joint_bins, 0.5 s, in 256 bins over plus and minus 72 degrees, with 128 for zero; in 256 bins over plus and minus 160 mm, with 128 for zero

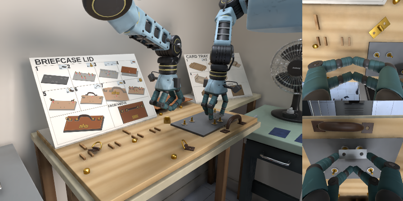R joints 88 6 -133 115 -119 55 -149, 274 -22 63, 7 0 -100, 0 100 0, 60, tips 18 -38 131, 19 39 131, -19 8 131, -19 -5 131. L joints 67 53 -104 123 -120 71 -14, 333 169 94, 0 0 -100, 0 -100 0, 0, tips 19 7 108, 19 -7 107, -19 -7 107, -19 7 107. Torso joints 836. Base. Camera -135 660 314, 72 -64 -26, -67 -75 -1

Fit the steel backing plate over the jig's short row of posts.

126 127 127 126 126 127 128 103 128 128 128 128 128 128 128 128 128 128 128 128 128 128 128 128 128 128 128 0 128 131 129 128 126 130 128 126 130 128 130 130 128 128 128 128
